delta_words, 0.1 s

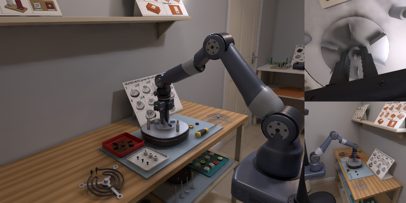R 42 468 1071, 0 100 1, 71 -1 71, 21. Base. Camera 571, -2 31 95, 100 5 0

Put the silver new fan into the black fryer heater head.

R down 5 close 21 B500500500
